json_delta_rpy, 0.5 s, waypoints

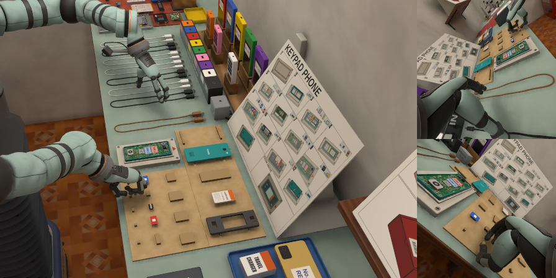R 477 -292 12, 5 0 -100, 99 -9 5, 4, tips 14 27 91, 15 52 92, 5 37 62. L 582 36 70, 0 0 -100, -57 82 0, 81, tips 13 10 103, 18 -89 104, 3 -90 105. Base. Camera 431 -1106 922, 21 71 -67, 97 -25 4

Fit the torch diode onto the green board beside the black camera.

{"right": {"position": {"x": 0.2, "y": 0.1, "z": 0.3}, "rotation": {"roll": 0.0, "pitch": -0.1, "yaw": 0.0}, "grip": 0.00, "thumb": {"thumb_x": 0.4, "thumb_y": 5.9, "thumb_z": 0.0}, "index": {"index_x": 1.4, "index_y": -8.3, "index_z": -0.3}, "middle": {"middle_x": -0.1, "middle_y": 0.0, "middle_z": 0.1}}, "left": {"position": {"x": 0.3, "y": 0.3, "z": 0.3}, "rotation": {"roll": 0.0, "pitch": 0.1, "yaw": 0.0}}}
